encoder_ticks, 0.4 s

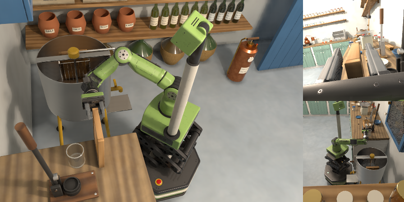R joints -6 66 59 89 -64 27 128, 200 443 1069, -68 69 25, 71 70 0, 46. Torso joints 57. Camera -243 982 2001, 24 -60 -77, -87 -48 11
1974,2794,2721,3055,1325,2352,3506,46,57

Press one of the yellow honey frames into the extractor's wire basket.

1971,2712,2709,3022,1379,2415,3562,46,57
